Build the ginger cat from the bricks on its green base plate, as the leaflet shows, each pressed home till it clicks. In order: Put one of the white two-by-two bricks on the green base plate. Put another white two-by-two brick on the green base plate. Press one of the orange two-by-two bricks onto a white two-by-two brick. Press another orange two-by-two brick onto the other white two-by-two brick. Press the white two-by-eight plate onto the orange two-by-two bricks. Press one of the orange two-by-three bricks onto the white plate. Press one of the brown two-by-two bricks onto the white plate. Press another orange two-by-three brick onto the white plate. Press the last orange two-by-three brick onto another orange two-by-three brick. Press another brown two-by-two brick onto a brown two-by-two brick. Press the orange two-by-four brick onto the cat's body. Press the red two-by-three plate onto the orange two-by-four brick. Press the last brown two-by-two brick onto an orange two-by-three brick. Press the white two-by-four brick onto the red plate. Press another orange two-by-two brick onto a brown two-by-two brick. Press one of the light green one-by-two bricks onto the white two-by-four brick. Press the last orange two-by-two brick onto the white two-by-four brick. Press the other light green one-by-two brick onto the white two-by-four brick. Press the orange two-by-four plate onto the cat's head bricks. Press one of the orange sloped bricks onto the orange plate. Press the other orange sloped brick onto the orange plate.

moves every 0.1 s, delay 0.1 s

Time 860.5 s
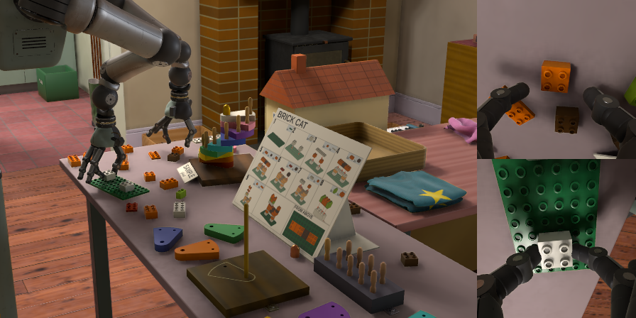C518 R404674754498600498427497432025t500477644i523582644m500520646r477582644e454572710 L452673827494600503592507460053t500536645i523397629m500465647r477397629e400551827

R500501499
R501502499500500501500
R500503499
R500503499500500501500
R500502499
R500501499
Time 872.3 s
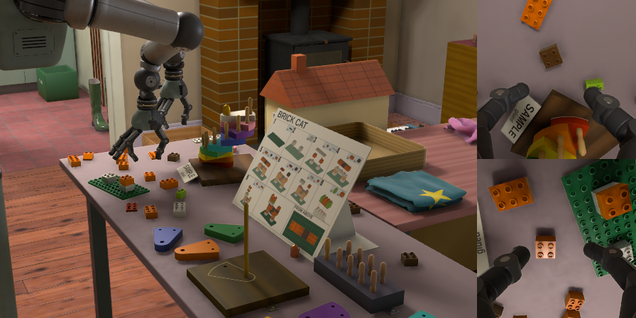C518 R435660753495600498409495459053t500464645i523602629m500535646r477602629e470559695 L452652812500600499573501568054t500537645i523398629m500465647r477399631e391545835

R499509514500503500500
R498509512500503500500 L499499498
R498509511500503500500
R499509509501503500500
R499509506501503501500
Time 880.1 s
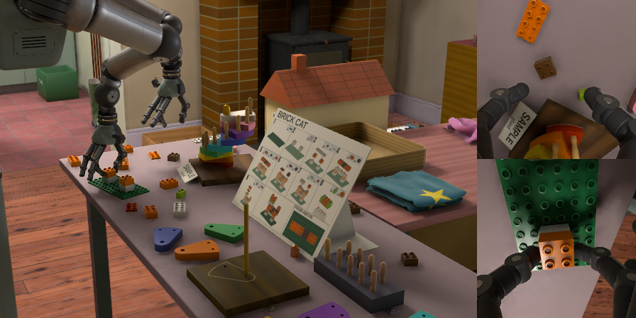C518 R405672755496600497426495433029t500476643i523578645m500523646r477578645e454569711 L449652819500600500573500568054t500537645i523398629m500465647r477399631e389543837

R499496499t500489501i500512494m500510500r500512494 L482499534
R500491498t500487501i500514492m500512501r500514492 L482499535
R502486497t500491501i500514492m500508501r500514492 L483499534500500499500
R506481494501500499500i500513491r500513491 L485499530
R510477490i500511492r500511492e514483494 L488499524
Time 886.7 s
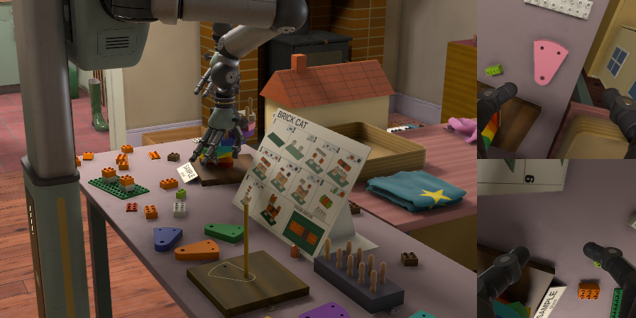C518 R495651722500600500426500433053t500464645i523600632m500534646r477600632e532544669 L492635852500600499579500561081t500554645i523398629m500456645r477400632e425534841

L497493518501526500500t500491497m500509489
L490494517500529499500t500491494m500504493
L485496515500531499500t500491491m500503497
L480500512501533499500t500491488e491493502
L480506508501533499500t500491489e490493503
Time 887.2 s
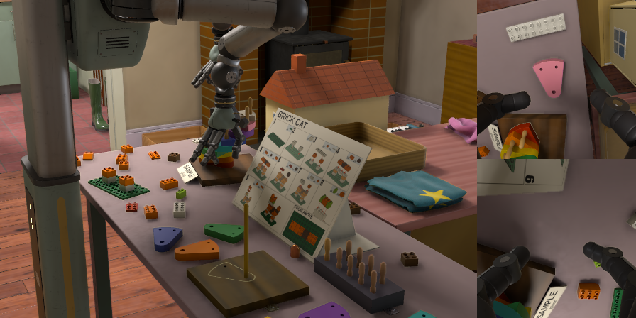C518 R495651722500600500426500433053t500464645i523600632m500534646r477600632e532544669 L490632863500600499599500515054t500541640i523398629m500469631r477400632e424530841

L482512505500532500500t500493497i500501501m500506498r500498498e493502503
L485518503500532500500t500505504i500499500m500501500e496513501
L489522502500532500500t500503501
L491524501501532499500t500499497m500497501r500497497e500514500
L494524500501531499500t500494497i500502502m500507498r500498498e503516500
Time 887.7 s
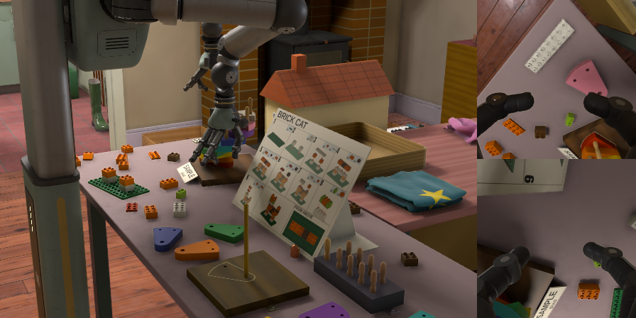C518 R495651722500600500426500433053t500464645i523600632m500534646r477600632e532544669 L481640866500600499589500455046t500536634i523397629m500472630r477401632e420532843

L494525500500529500500t500500499i500500499m500499500r500497497e507513498
Re500501500 L496524499500525500500t500499498r500497498e511511497
L497523499500520499500i500498498
L497528499500514499500i500498498r500496496
L496534499500508500500r500498498
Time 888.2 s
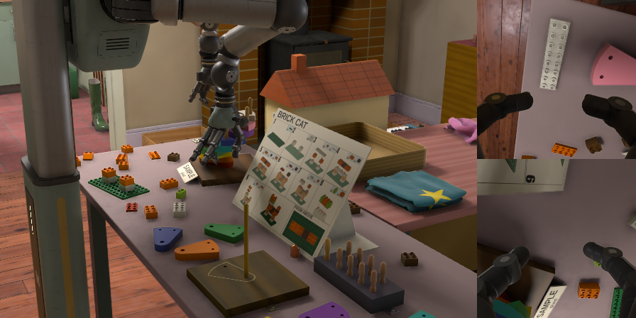C518 R495650722500600500426500433053t500464645i523600632m500534646r477600632e532544669 L479654867500600500556500417044t500532630i523401632m500471630r477400631e422538842

L498535499501504500500
L498536499
L498533499500501499500i500497498
L499525498
L499518498i500496496
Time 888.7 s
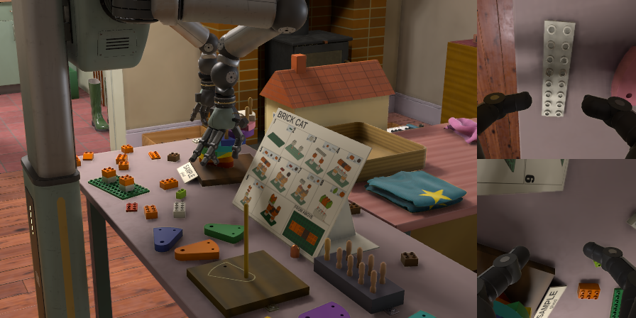C518 R495651722500600500426500433053t500464645i523600632m500534646r477600632e532544669 L477674867500600500548500412044t500532629i523401633m500470630r477398629e428550838

L499511498
L499506499i500498498
L500502499
L500501499
L499500499
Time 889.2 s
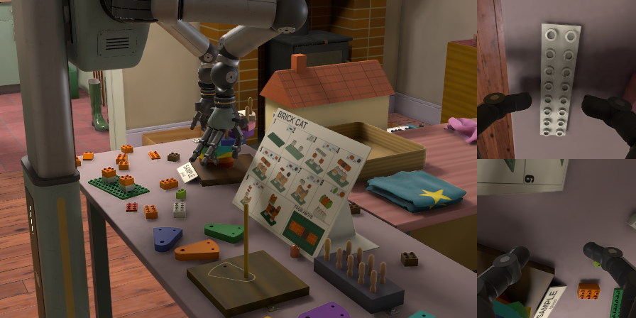C518 R495651722500600500426500433053t500464645i523600632m500534646r477600632e532544669 L477680867500600500548500412044t500532629i523398629m500470630r477398629e430556836

hold
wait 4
L500498498
hold
hold
L498503498t500497500m500501500
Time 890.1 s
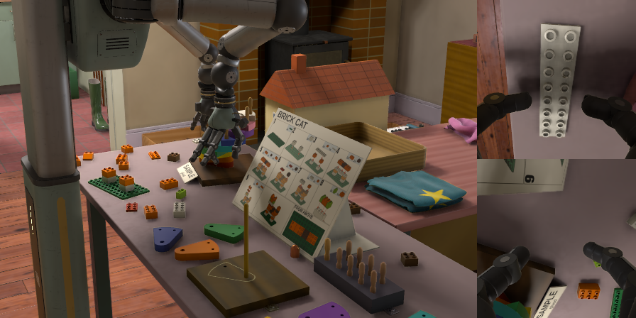C518 R495651722500600500426500433053t500464645i523600632m500534646r477600632e532544669 L477681867500600500548500412044t500532629i523397629m500470630r477398629e430556836

L497507498500499500500t500494500m500504500
L497507499t500494500m500505500
L499505499t500495500m500505500
L499503498t500496500m500505500
Lm500505500
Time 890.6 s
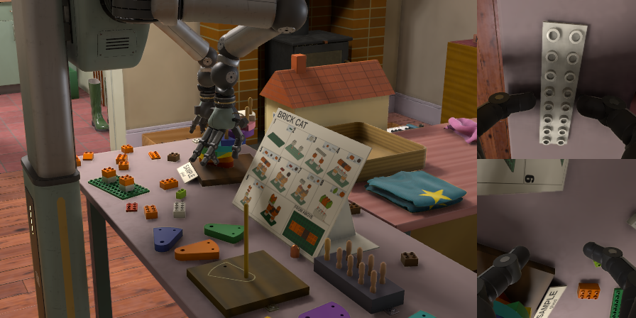C518 R495651722500600500426500433053t500464645i523600632m500534646r477600632e532544669 L477684867500600500549500413034t500527629i523397629m500475630r477398629e431558835

L500499499t500498500m500505501
Lt500497500m500505501
Lt500501499m500501500
L499500498t500499498i500504504m500503498r500504503
Li500506505r500506505
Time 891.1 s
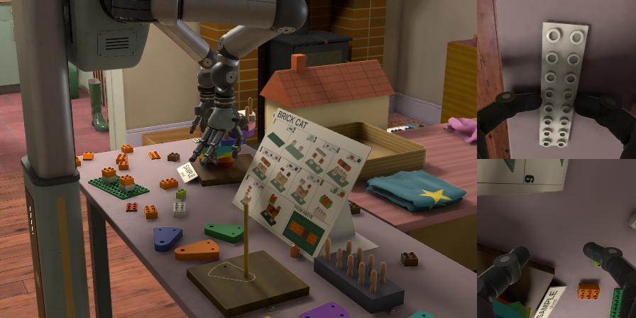C518 R495651722500600500426500433053t500464645i523600632m500534646r477600632e532544669 L477684867500600500549500413028t500525629i523397629m500479631r477398629e431559835

Lt500497499i500506505m500504499r500506505
L500497498i500506505r500506505
L500495498i500506505r500506505
L499491498i500506504m500504499r500507505
L499485497t500497500i500502501r500504503
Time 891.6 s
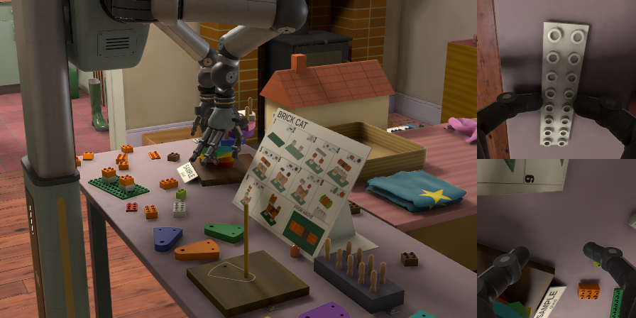C518 R495651722500600500426500433053t500464645i523600632m500534646r477600632e532544669 L477684867500600500549500413026t500524629i523406636m500481630r477407637e431558835

L498479493m500504499
L498473489t500497499i500503501r500501501
L497469482i500505503m500504499
L497467476i500505503r500499499
L496468470500501500500r500497498
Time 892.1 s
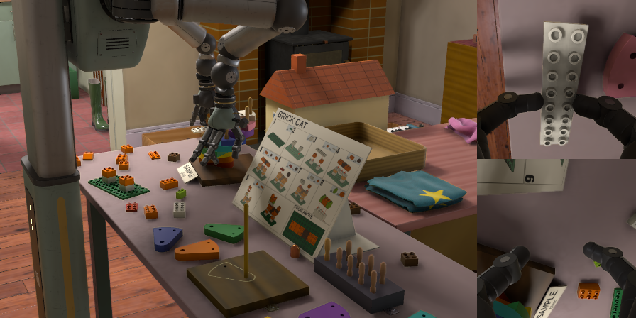C518 R495651722500600500426500433053t500464645i523600632m500534646r477600632e532544669 L476671861500600500549500413025t500524629i523411639m500481630r477410639e425548840

L495470466
L495473466500500501500r500500499
L495476468r500499499
L496480471r500500499
L497484477r500504502
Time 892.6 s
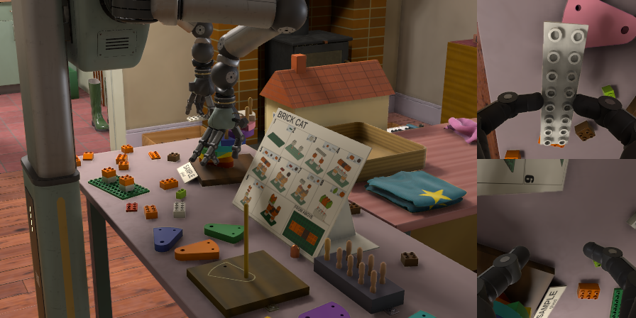C518 R495651722500600500426500433053t500464645i523600632m500534646r477600632e532544669 L474656844500600500549500413025t500524629i523413640m500481630r477408637e415538844

L498488483
L498492488r500505503
L498495492
L499497496
L500498498
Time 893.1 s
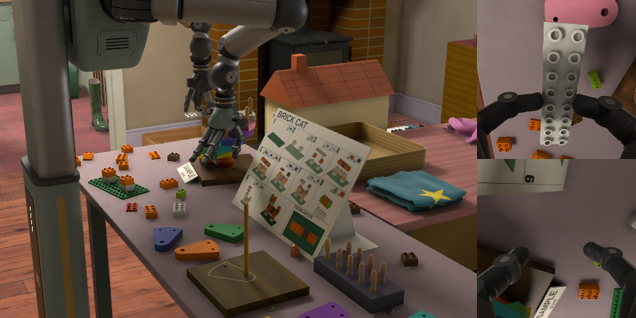C518 R495651722500600500426500433053t500464645i523600632m500534646r477600632e532544669 L473652837500600500549500413025t500524629i523413640m500481630r477413640e413536845

hold
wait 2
L499499498 B499498502
B494491509
B487481520
B480471531
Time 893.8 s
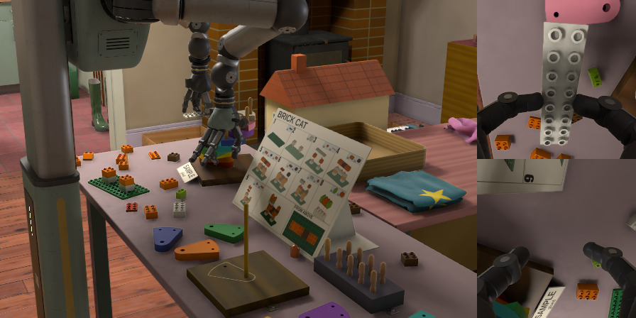C518 R495651721500600499427500431053t500464645i523600632m500534646r477600632e532544669 L470652836500600499550499414025t500524629i523413640m500481630r477413640e411536843

B474463539
B470457545
B467451551
B465447555
B465447556
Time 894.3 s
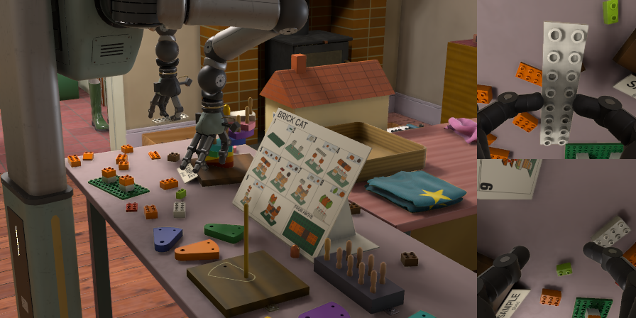C518 R486651707500600500440500420053t500464645i523600632m500534646r477600632e533544663 L443652816500600500564500423025t500524629i523413640m500481630r477413640e386536817

B466448556
B467450553
B469454549
B473460542
B478468535
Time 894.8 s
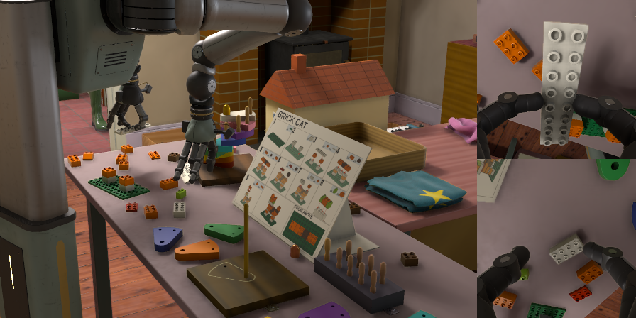C518 R480651690500600500457500410053t500464645i523600632m500534646r477600632e534544657 L416651789500600500578500438025t500524629i523413640m500481630r477413640e360536777

B484477525
B491486515
hold
hold
hold
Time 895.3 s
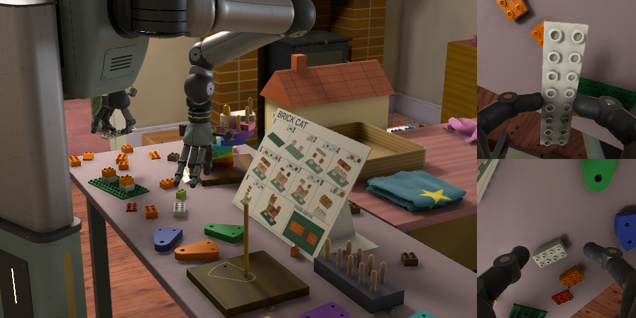C518 R480651685500600500463500407053t500464645i523600632m500534646r477600632e536544654 L409652779500600500582500443025t500524629i523413640m500481630r477413640e352536759

hold
hold
hold
L501498498
hold
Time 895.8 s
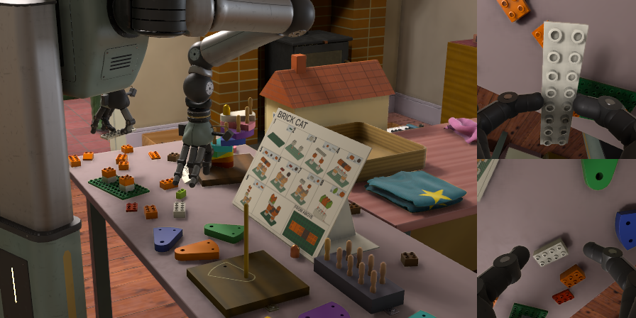C518 R479651685500600500463500407053t500464645i523600632m500534646r477600632e535544654 L409652779500600500582500443025t500524629i523413640m500481630r477413640e351536760

hold
hold
L500499498500499500500
L500498497500497500500
L501499495500492500500
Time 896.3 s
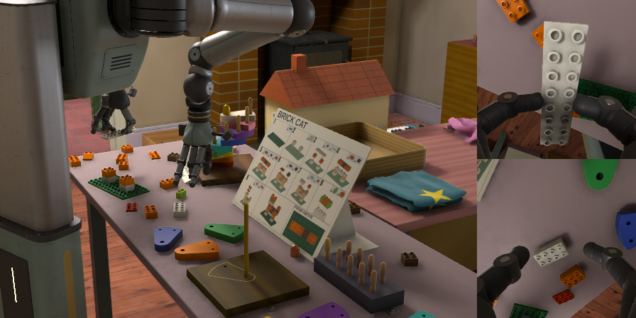C518 R479651685500600500463500407053t500464645i523600632m500534646r477600632e535544654 L409652779500600499583500444025t500524629i523413640m500481630r477413640e352536760

L501500493500488500500
L501501488500483500500
L501501483500478501500
L503502475500474501500
L504503469501472500500
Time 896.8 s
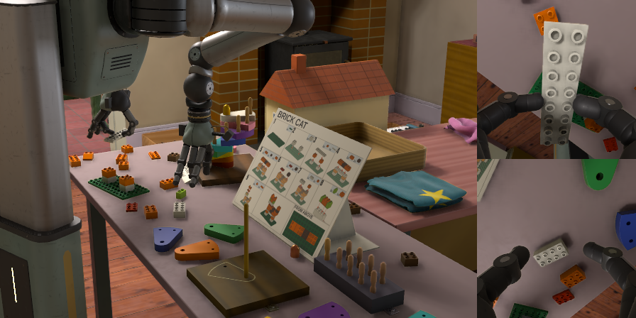C518 R479651685500600500463500407053t500464645i523600632m500534646r477600632e535544654 L410652773500600499596500472025t500524629i523413640m500481630r477413641e350538759

L504506463501470500500
L504508460500469500500
L504512461499470500500
L504515464499470501500e512512502
L504517471500471501500
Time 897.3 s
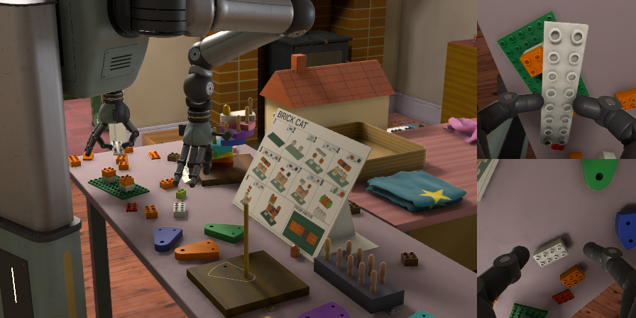C518 R479651685500600500463500407053t500464645i523600632m500534646r477600632e535544654 L412658753500600500596500528025t500524629i523413640m500481630r477413641e350544759

L503517479500474500500
L502516486500478500500
L500513492500483500500
L500509496500489500500
L501506498500493500500
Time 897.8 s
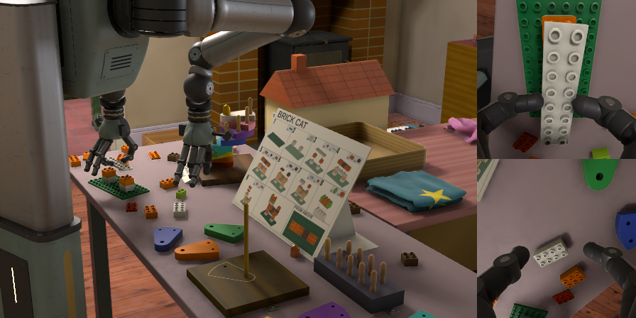C518 R479651685500600500463500407053t500464645i523600632m500534646r477600632e535544654 L413667745500600500576500564025t500524629i523413640m500481630r477413641e354550759

L501504499
hold
hold
L500499499
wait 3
L499502499503499497500
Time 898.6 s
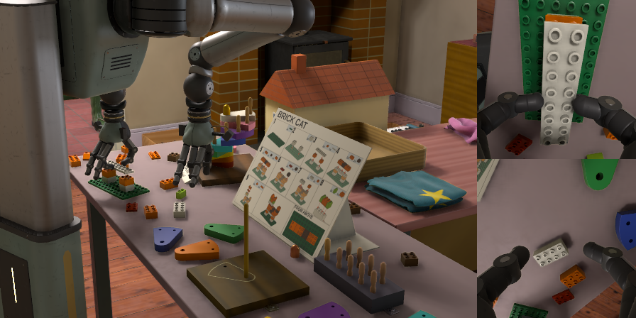C518 R479651685500600500463500407053t500464645i523600632m500534646r477600632e535544654 L413668745500600500574500568025t500524629i523413640m500481630r477413641e355552759

L498505500505499495500
L498505499505499496500
L498504499504500497500
L500504499502500498500
L500503499
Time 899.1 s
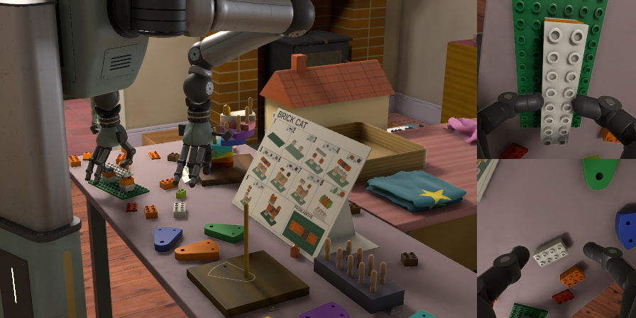C518 R479651685500600500463500407053t500464645i523600632m500534646r477600632e535544654 L412671746506600507573491568025t500524629i523413640m500481630r477414641e351553757

L500501499
L500500499
L500500499
hold
hold
hold
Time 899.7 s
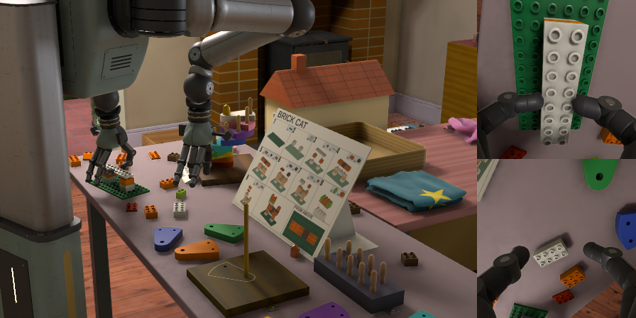C518 R479651685500600500463500407053t500464645i523600632m500534646r477600632e535544654 L412672746506600507573491568025t500524629i523413640m500481630r477414641e350554757

hold
L500501499
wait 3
Lt500499500m500501500
Lt500501500m500499500
hold
Lt500502500m500499500
Lt500502500m500499500
L500499498t500504500m500497500
Lt500503500
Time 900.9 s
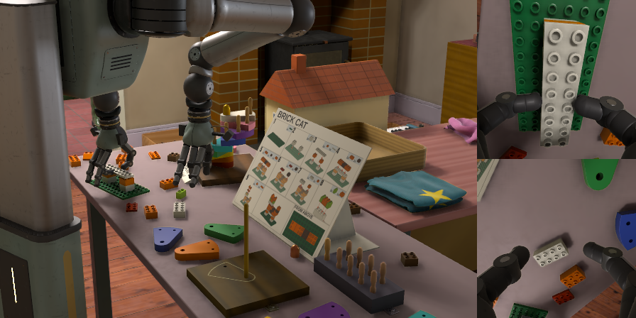C518 R479651685500600500463500407053t500464645i523600632m500534646r477600632e535544654 L412672746506600507573491568028t500525629i523413640m500479630r477414641e351554757

Lt500501500i500496497m500497500r500495497
Lt500499500i500490494r500490494
Li500489493r500489493
Li500490493r500490493
Li500494495r500494495
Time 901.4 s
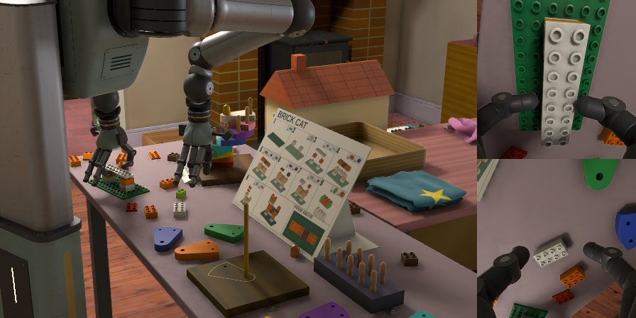C518 R479651685500600500463500407053t500464645i523600632m500534646r477600632e535544654 L412672745506600507573491568033t500527629i523404635m500476631r477404635e351554757

L500496499r500496496
L500494499r500497497
L500493499i500499498r500497497
L500493499
L500494499i500498498
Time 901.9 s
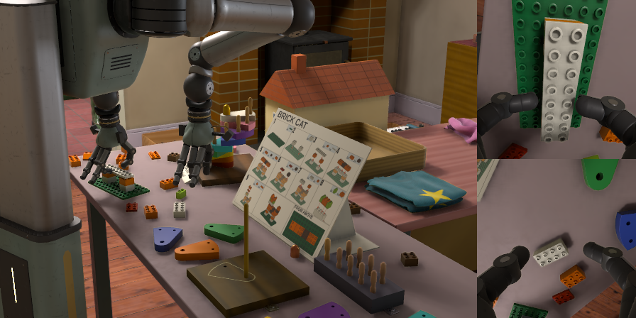C518 R479651685500600500463500407053t500464645i523600632m500534646r477600632e535544654 L412671746506600507573491568033t500526629i523398630m500476631r477401632e350553757

Li500498498
hold
Li500496496
Lt500498500i500496497m500502500
Lt500495500m500505500
L500500499499500501500
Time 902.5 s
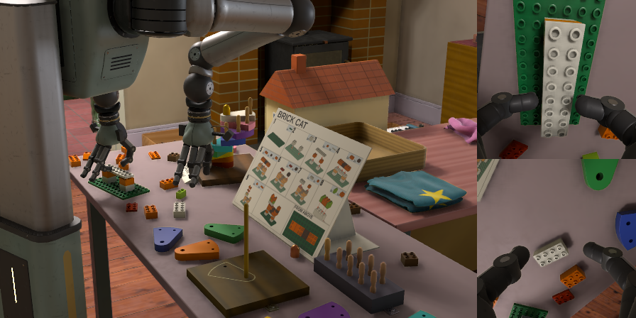C518 R479651685500600500463500407053t500464645i523600632m500534646r477600632e535544654 L412669746506600507573491568031t500526629i523399631m500477631r477401632e349553757

L501500499499500502500t500496500m500505500
L501499500498500502500t500497500m500505500
L501499500498500502500m500505500
L500499499498500503500t500497500m500505500
L500500499498500503500t500496500m500505500
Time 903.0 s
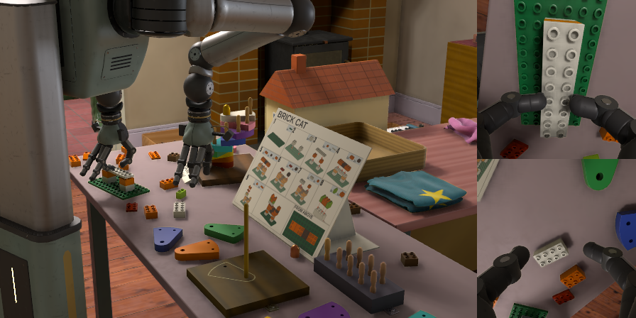C518 R479651685500600500463500407053t500464645i523600632m500534646r477600632e535544654 L412670746504600504573495568020t500521629i523397629m500483631r477401632e352553758

L501500499498501502500t500496500m500505500
L500500500499501502500t500496500m500505500
L500500499499500501500t500496500m500505500
L500503498t500496500m500505500
L500507498t500495500m500505500e507502501
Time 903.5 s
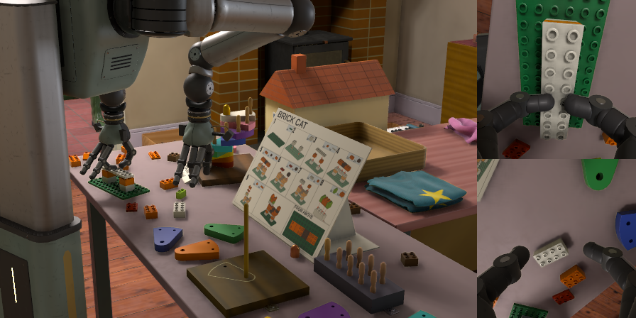C518 R479651685500600500463500407053t500464645i523600632m500534646r477600632e535544654 L413670746500600501573500568006t500516629i523397629m500491631r477401632e355553758

L499511498m500504500
L499514499500500501500t500497501
L498515498
L497513498t500499503
L497510497t500499503
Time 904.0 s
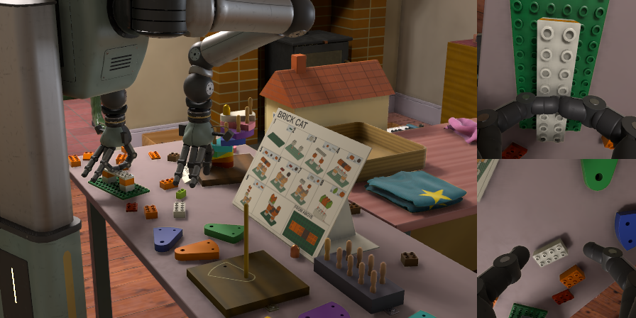C518 R479651685500600500463500407053t500464645i523600632m500534646r477600632e535544654 L413672746500600501573499568000t500510625i523397629m500496627r477401632e356553759

L496506497
L496500497
L496493497t500498503
L497486498t500497502
L499481499t500498500m500501500r500497497
L500483498t500495496i500503502m500510494r500498499
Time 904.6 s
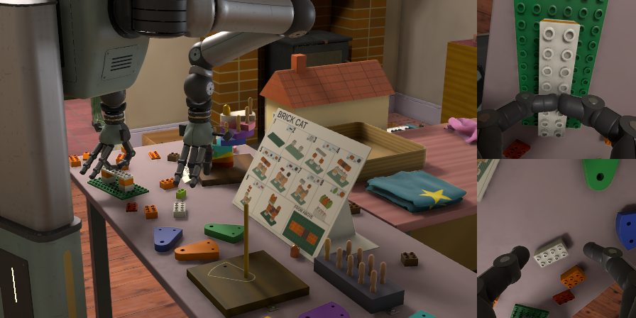C518 R479651686500600500463500407053t500464645i523600632m500534646r477600632e535544654 L412669746499600500573500568000t500509629i523397629m500495631r477400632e355552759

L501488498t500490492i500506505m500518487r500501501
L500494499t500486489i500506505m500523481r500505504
L500498499t500486490i500506505r500506505
L500499499i500506505r500507505
Lt500489493i500507505m500518487r500506505
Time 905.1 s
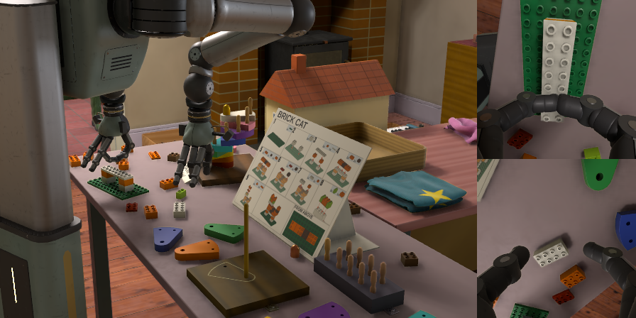C518 R479651685500600500463500407053t500464645i523600632m500534646r477600632e535544654 L412664746499600501573500568000t500508628i523404634m500496630r477404635e353550759

Lt500492495m500512491r500506504
Lt500499503i500502501m500506500r500501501
Lt500520516i500495496m500481516r500495496
Lt500551520i500490492m500447520r500491493
Lt500565512i500489491m500432512r500491492
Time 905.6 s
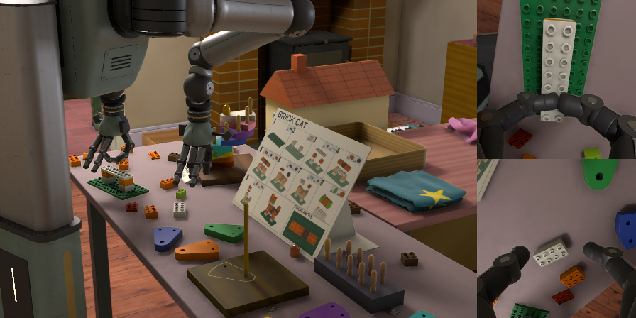C518 R479651685500600500463500407053t500464645i523600632m500534646r477600632e535544654 L412664746499600500573500568000t500511633i523409638m500494635r477408638e353549759

Lt500551502m500448501r500490492
Lt500529495m500473495
Lt500512496
Lt500506498
Lt500500499m500501499
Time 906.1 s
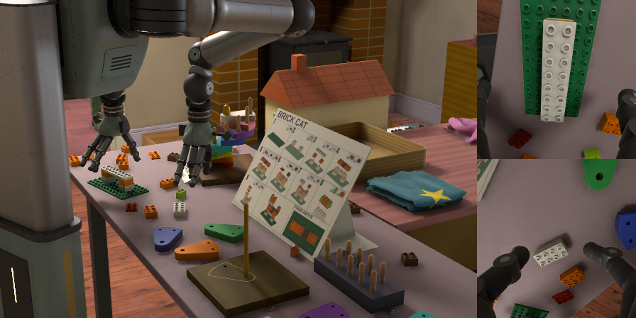C518 R479651685500600500463500407053t500464645i523600632m500534646r477600632e535544654 L412664746499600500573500568126t500573646i523398630m500427648r477399631e353549759

R501498498500501500500 L501499498500501500500t500494500i500499500m500506500
R501496498500503500500 L502499496500502500500t500491500m500509500
R502492497500506500500 L503499493500503500500t500490499m500510499
R505489494500509500500 L505498489500504500500t500490499m500510499
R511485490500511500500 L508498484500506501500t500492499m500510499
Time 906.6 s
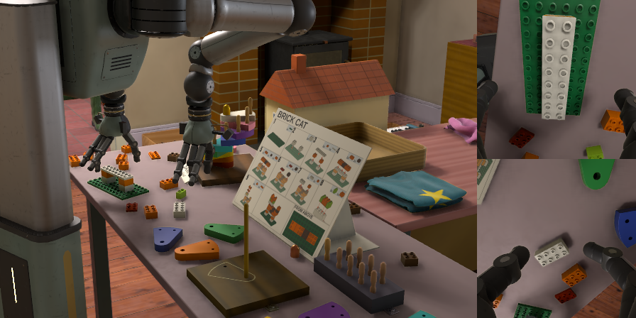C518 R479650685500600500460500408053t500464645i523600632m500534646r477600632e536543653 L413664745499600500575500567118t500569646i523397629m500433647r477398630e354550759

R516481484499512501500 L512498479500507501500t500493500m500510500
R523479479499514501500 L515498474499507501500t500494500m500511500
R528479474499514501500 L517497469499507501500t500494500m500511500e530504503
R532481470499514500500 L519497466500507501500t500493499m500511500e535503503
R535482467499514500500 L521497464500507501500t500492499m500511500e538508500
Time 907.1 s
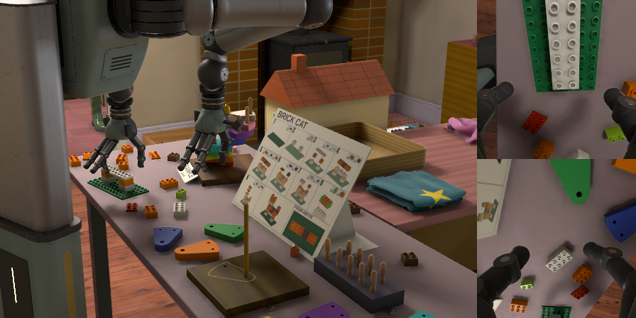C518 R490639676499600499438498421053t500464645i523600632m500534646r477600632e545537639 L420663733498600499583502556088t500557645i523397629m500451646r477398630e365552760

R537482466499514501500 L521497462499507501500t500492500m500511500e540510497
R537483466499514501500 L521497462499507501500t500491500m500505500e543509495
R537484467499513501500 L521499462500507501500t500491500m500504500
R537484469499513501500 L521501463500507501500t500491500
R539484470499514500500 L520503464499507501500t500491500
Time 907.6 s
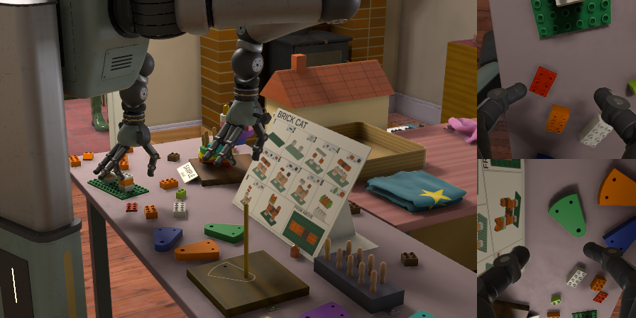C518 R510630658497600498420496440053t500464645i523600632m500534646r477600632e553531606 L432662713496600499589504545065t500546645i523397629m500463646r477398630e387557758

R540485471499514500500 L519506466499507500500t500499500m500507499
R541486473499514500500e491498451 L516510470499507500500t500491499i500503502m500519496r500502502
R542486474500514500500e488498456 L513512475500507501500t500498500i500501500m500499500r500499499
R543486476500514500500e488502462 L509514483500506501500t500497500i500499499m500494501r500499499
R544487478499513500500 L506514489499506500500
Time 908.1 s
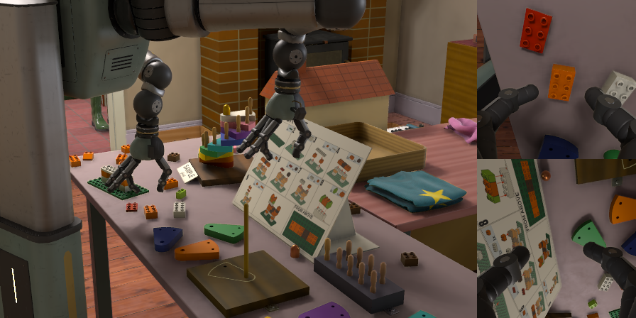C518 R533622642495600499407495464053t500464645i523600632m500534646r477600632e549530575 L442667695494600498594506532044t500537645i523400631m500475645r477399631e407564750

R545488480499513500500 L503512494499505500500
R545489483499512500500e494497488 L500509497500503500500
R546490484499511500500e497491494 L499505499
R546490485500509500500e499491501 L499502500
R547491485500506500500e501490505 L499501500
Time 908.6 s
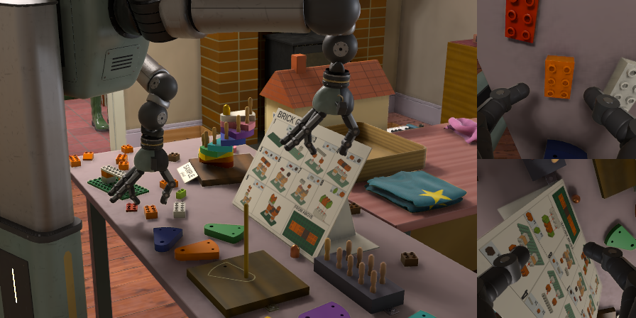C518 R559616632493600499401493486053t500464645i523600632m500534646r477600632e544530564 L444673692493600499597507525053t500537645i523397629m500465646r477399630e411568746

R548493486499503499500e504489510 L499501499
R547495488
R546499488
R543507489500500499500
R539517490
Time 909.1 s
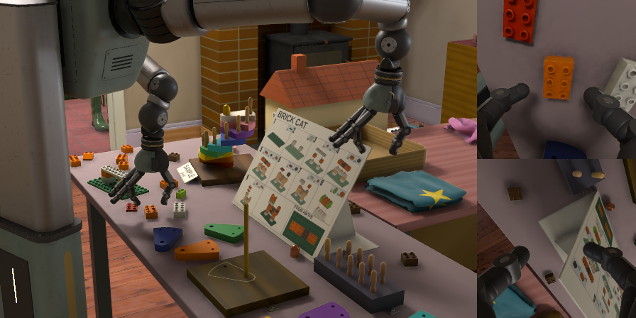C518 R583614625492600499401492492053t500464645i523600632m500534646r477600632e546525570 L444673692493600499597507525053t500537645i523397629m500465646r477399630e411568746

R531529491
R523538494e509516523
R515544496e508522520
R510549496e506527521
R507550498e504531520
